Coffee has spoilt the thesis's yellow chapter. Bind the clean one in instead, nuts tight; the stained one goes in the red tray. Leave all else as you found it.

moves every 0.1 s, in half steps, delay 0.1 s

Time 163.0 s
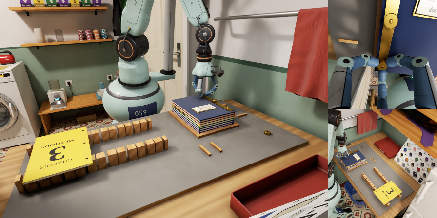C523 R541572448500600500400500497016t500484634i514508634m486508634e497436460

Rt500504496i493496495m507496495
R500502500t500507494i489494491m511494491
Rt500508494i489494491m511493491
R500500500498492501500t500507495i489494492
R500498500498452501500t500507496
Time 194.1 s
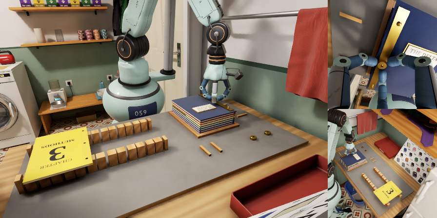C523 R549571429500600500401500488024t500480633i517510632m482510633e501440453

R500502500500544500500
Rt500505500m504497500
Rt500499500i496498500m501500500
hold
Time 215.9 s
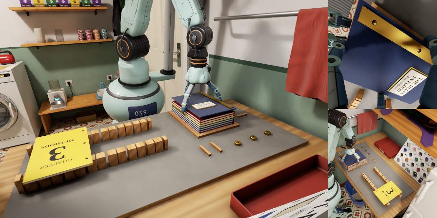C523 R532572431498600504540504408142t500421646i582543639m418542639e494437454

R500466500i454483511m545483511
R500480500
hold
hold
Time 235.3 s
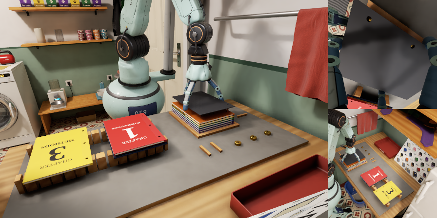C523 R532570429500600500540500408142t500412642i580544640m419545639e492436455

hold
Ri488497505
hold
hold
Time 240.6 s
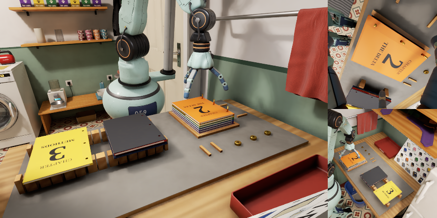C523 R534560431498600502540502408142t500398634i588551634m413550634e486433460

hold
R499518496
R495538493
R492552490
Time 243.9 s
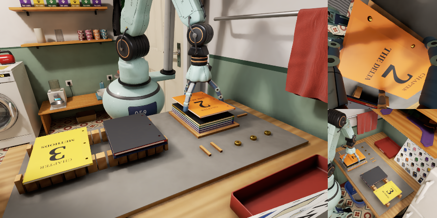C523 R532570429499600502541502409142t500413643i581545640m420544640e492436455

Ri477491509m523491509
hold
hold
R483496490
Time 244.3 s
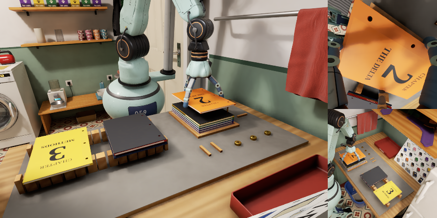C523 R532567429499600502541502409142t500413643i581545640m420545640e490435456

R463494476
R441494459
R424496448
R414498441500502500500i477492509
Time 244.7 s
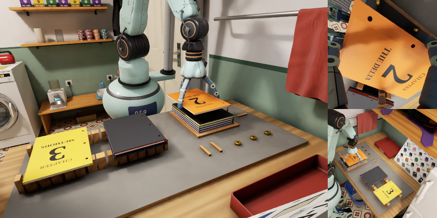C523 R525567424499600502541502409142t500413643i581545640m420545641e486434456

R412500440
R409500439
R407500438498500501500
R409500439
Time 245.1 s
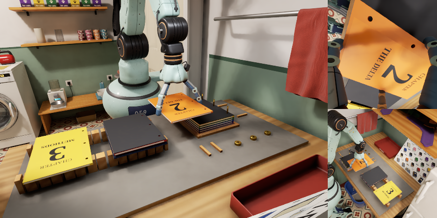C523 R506566412500600503540503408142t500413643i580545640m420545640e480433454

R409498439
R409498437
R412500440m524492509
R418504444500502500500
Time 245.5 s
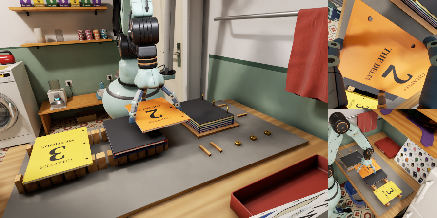C523 R486566399501600503540502408142t500414643i580545640m420545640e476435449

R432510454
R456524470
R479536485
R494534496i477493508
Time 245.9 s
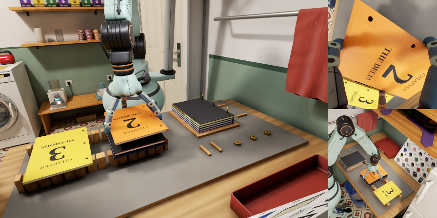C523 R471569389502600503539502408142t500414643i581545640m420545640e472438441

R499524498
R500512500
R501506502t500508503i483494507m518494507
Rt500503501i495498503m506498503
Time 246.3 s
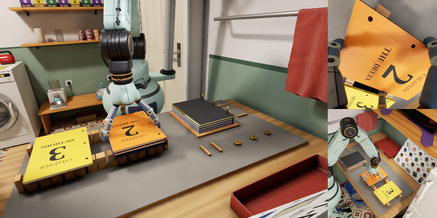C523 R470574388501600502539502408142t500414643i581545640m420545640e472440437

R500504500t500499499i501501499m499500499
Rt500496498i503502498m498501498
Rt500495496i504502496m497502497
Rt500487491i508505494m493505494
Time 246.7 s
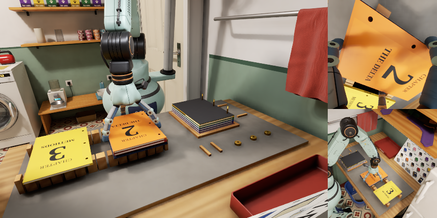C523 R470575389501600502540502408142t500412642i583547638m417546638e472440436

Ri507505494
Rt500492495i503503497m496503497
R500496500i499500500m499501500
R500480500t500499500
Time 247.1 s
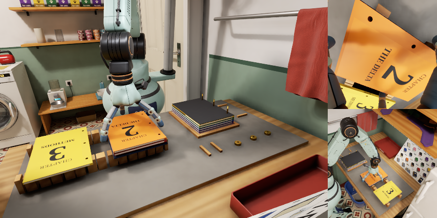C523 R471575389501600503539502408142t500400634i589551633m412551634e472441436

R503462503t500499499i501500500
R519448514i501500500
R539446528
R562464542
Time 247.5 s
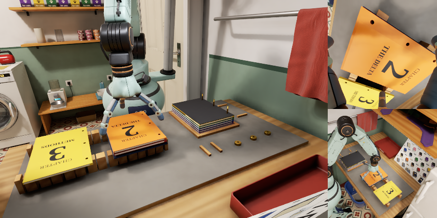C523 R472567390501600503539502408142t500398633i589551634m411551634e472437443

R578486551m500500499
R585494557500498500500
R586496559
R586496561500500500500
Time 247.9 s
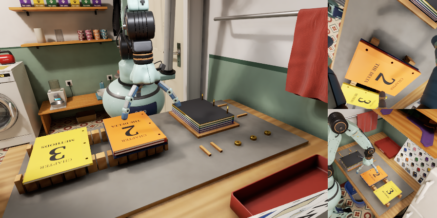C523 R488562400500600502540502408142t500398633i589551634m412551634e475433453

R586496559
R586498561502500499500
R587496558
R587496558
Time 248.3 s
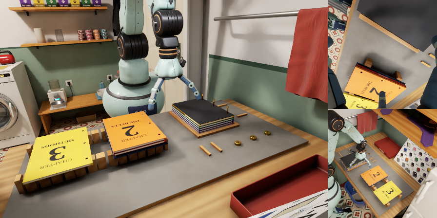C523 R506561412499600501540502408142t500398633i589551634m412550634e478432459

R586496559
R583498558
R576498552502498499500
R561498540
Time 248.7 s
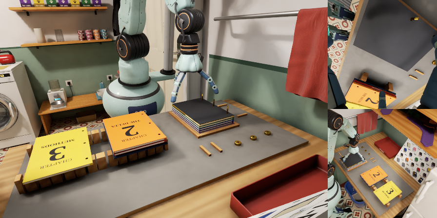C523 R524561425499600501540502408142t500398633i589551634m412550634e482432460

R541498527
R523500515
hold
hold
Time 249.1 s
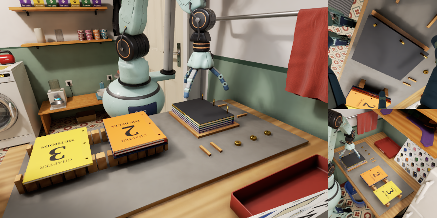C523 R534560431499600502540502409142t500398633i589551634m412550634e486433460

hold
R497518497
R493540494
R493558492
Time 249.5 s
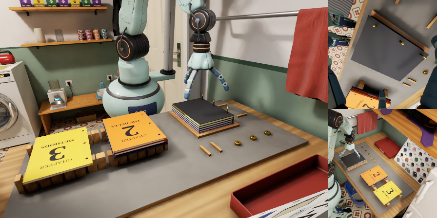C523 R534562431499600502541502409142t500398633i589551634m412550634e487433460

R493562492
R493552494
R497538497
R497530499
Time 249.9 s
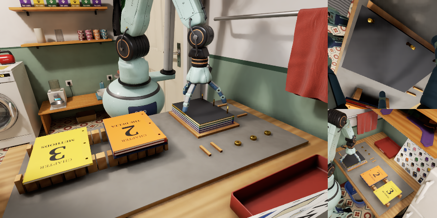C523 R533574429499600503541503409142t500398633i589551634m412550634e495438453

R500526500
R500516500
hold
hold
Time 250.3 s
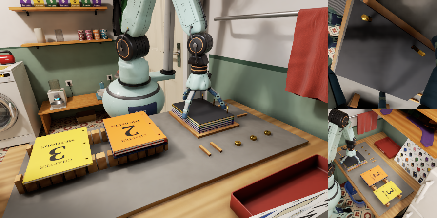C523 R533579429499600502541503409142t500398633i589551634m412550634e498440450

hold
Rt500510509i490495508m511494509
hold
Rt500511508i492496506
Rt500507504m503499501
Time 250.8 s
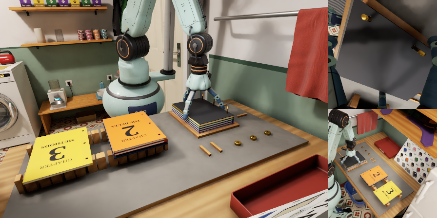C523 R532579429499600502541502409142t500405639i583548639m417547639e498440450

Rt500502500i492496504m507497503
R501502502t500504501i488493506m511494505
Rt500505502i485492507m514492507
Rt500506502i487494506m514493507
Rm514494507
hold
Rt500504502i488496506m514495507
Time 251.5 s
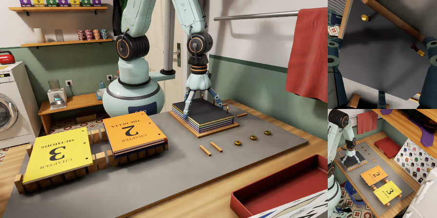C523 R532579429499600502541502409142t500412642i581545640m418545639e498440450

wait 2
R500496500500500500500
R500490500497500499500
R500484500
R500476500
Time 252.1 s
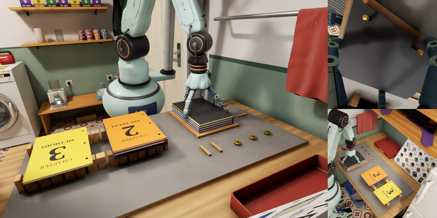C523 R532578429500600501541501409142t500412642i581545640m419545640e497439451

R500468500
R500462500
R500464500m514496506
R500470500
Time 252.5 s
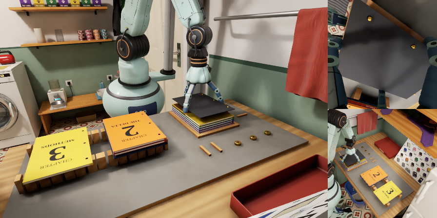C523 R532572429500600501540501409142t500412642i581545640m419545640e493436454

R500484500
Ri487496506
hold
hold
R484498487
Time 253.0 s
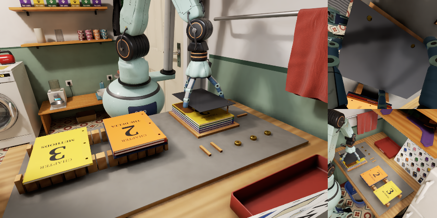C523 R532568429500600501541501409142t500412642i581545640m419545640e490435457

R464494473
R442494461
R424496450
R414498441
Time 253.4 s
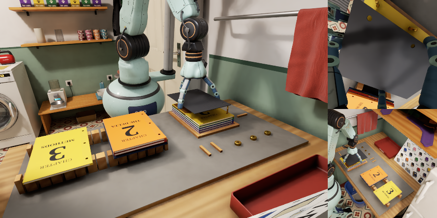C523 R525567424500600501541501409142t500412642i581545640m419545640e486434456

R412500440
R411500438498502501500i487497505
R411500438
R411500438
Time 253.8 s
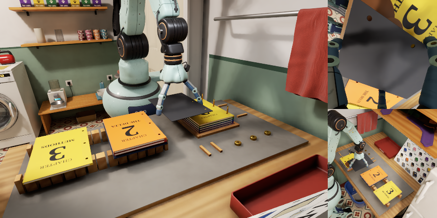C523 R506567412501600501540501408142t500412642i581545640m419545640e480433454

R411500438
R409500439
R412500440
R417502442
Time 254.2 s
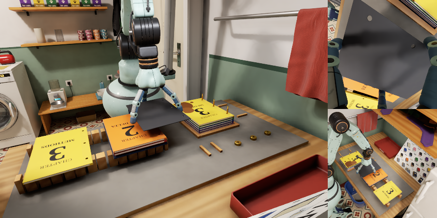C523 R487567399501600501540501408142t500412642i581546640m419545640e476434449

R430508452500500500500
R453522467
R474534482m514496506
R491532493
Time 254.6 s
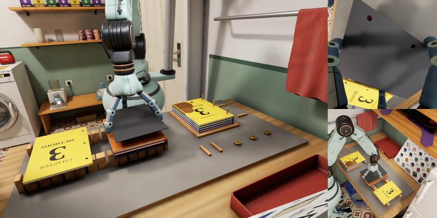C523 R472569389502600502540501408142t500412642i581546640m419545640e472438441

R497524499
R500512500
Rt500503502i490498505m511497505
Rt500501501i497499502m503499502
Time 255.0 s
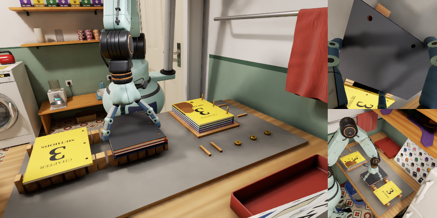C523 R470574388501600501540501408142t500412642i581546640m419545640e472440437

Rt500499499i501500499m499500499
Rt500497498i502501498m497501498
Rt500495496i504503496m496502496
Rt500489492i508506493m493505494
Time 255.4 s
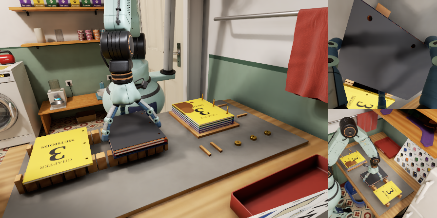C523 R470574388501600501540501408142t500410641i583546638m417546638e472440437

Rt500490493i506505495m495505495
Ri503503498m497503497
Rt500497498
hold
R500498500
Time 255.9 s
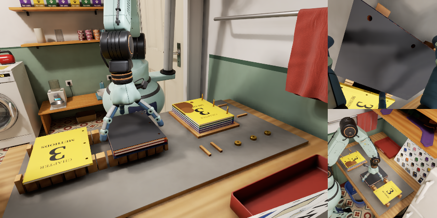C523 R470574388501600501540501408142t500399633i589552633m412551634e472440437

R500482500
R503464503i501501499m500500501
R521450515i499499500m500501500
R541446529
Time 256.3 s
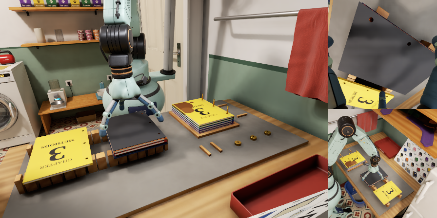C523 R471569389501600501540500408142t500398633i589552633m412551634e472438440

R562464542501500502500
R577486553
R585496557
R584496559502500499500
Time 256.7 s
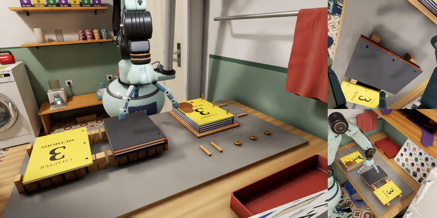C523 R486562398500600501540501408142t500398633i588550634m412551634e475433452

R584496561
R586496561
R586498559
R586498559502500499500
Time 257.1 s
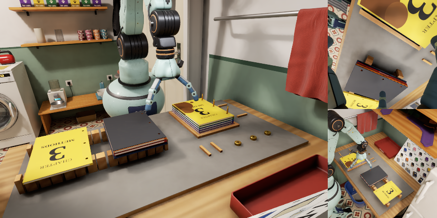C523 R504561411499600501540501408142t500398633i588550634m412551634e477432458

R584496559
R583496558504498499500
R582498556
R579498553
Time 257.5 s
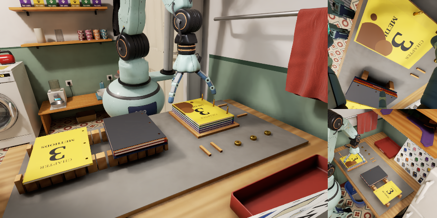C523 R522560423499600502540502408142t500398633i588550634m412551634e481432460

R559498541502500499500
R539500528
R520500513
hold
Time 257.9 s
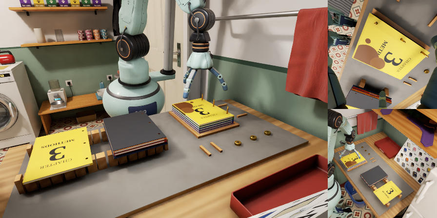C523 R534560431498600502540502409142t500398633i588550634m412551634e486432460

R500500500502500499500
R500500500
hold
R500504500
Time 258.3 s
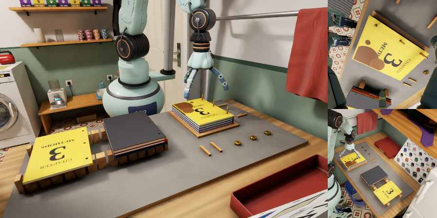C523 R534560431499600503540503409142t500398633i588550634m412551634e486433460

R497520497
R496540495
R493556492
R493564492
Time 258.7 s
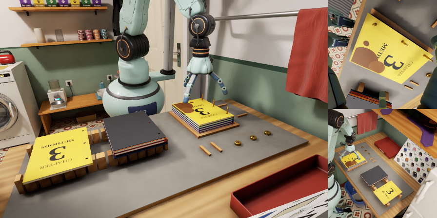C523 R533566430499600503540503409142t500398633i588550634m412551634e489434458

R493554494
R497538497
R497530499
R500526500
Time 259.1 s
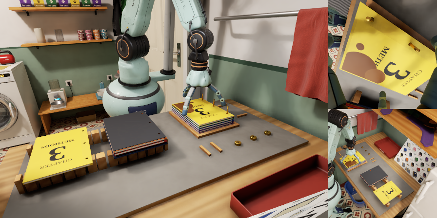C523 R532577429499600503540503409142t500398633i588550634m412551634e496438452

R501516502
hold
hold
hold
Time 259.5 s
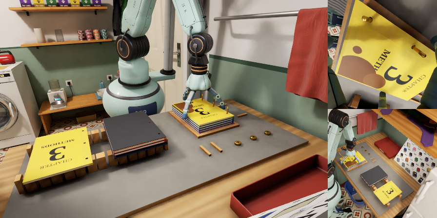C523 R532579429499600503540503409142t500398633i588550634m412551634e498440450

Rt500506505i494497505m504497504
Rt500512509i489494509m510494508
Rt500512508
Rt500512508i489494508m511493508
Rt500499499i497498501m504498502
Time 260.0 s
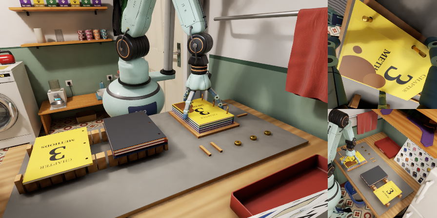C523 R532579429499600503540503409142t500408641i582547640m417548639e498440450

Rt500501500i490495504m511494505
Rt500507502i482491507m518490508
R500502500t500513505i477488509m524487510
Rt500511504
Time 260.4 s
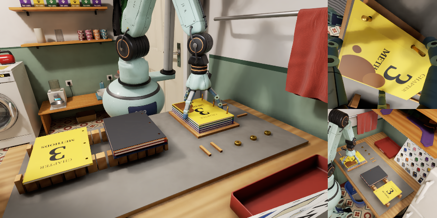C523 R532579429499600502540503409142t500411642i580545640m418545640e498440450

hold
Rm523490509
Ri477490509
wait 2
R498496501
R500490500499500498500
R500482500
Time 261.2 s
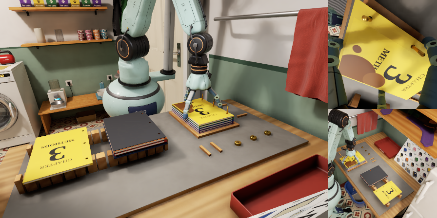C523 R532579429499600502540503409142t500413643i580544641m419544640e498440450

R500476500
R500468500
R500460500
R500460500i478492508m524491509
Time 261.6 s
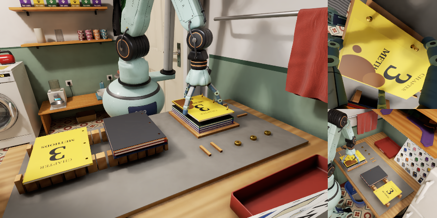C523 R532574429500600502540502409142t500413643i579544641m419544640e494437453

R500468500
R500482500
hold
hold
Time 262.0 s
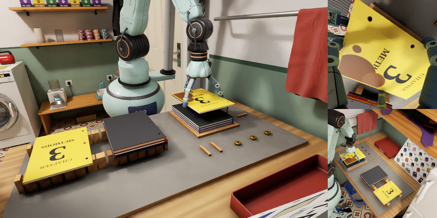C523 R532567429500600502540502409142t500413643i579544641m419544640e490435457

hold
R502482495498498501500
R503468486498496501500
R506472465496484501500
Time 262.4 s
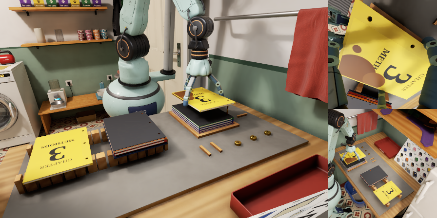C523 R533565429499600501541502409142t500413643i579544641m419544640e489434457

R509486447494472502500
R515492434492466501500
R515494430490466502500
R514492428490466502500i477493508m525492509
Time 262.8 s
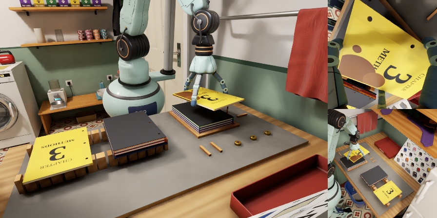C523 R535562416498600497559498419142t500413643i579544641m419544640e489435456

R513494428491466504500
R514494428491466504500
R514494428490466502500
R513492428490464502500
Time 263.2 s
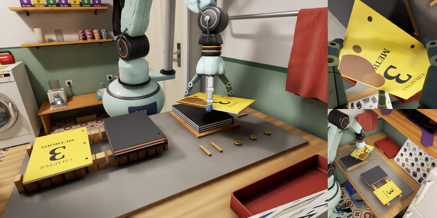C523 R537561400497600490578496438142t500413643i579544641m419545640e493438450

R513492428490464502500
R515492430492466501500
R513492430492466501500
R514494428490464502500
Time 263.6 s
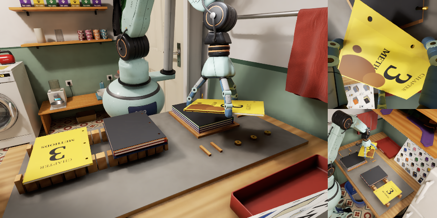C523 R540559385500599485592494461142t500413643i579544641m419545640e495441445

R513494428490466502500
R514496428490466502500
R517498429490466502500
R520500425490466502500
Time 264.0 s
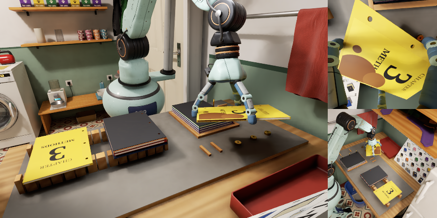C523 R543558369503598479599494487142t500413643i579544641m419545640e497446438

R523502422492468501500
R531508415492474501500
R535512404492476501500
R539518403494478500500
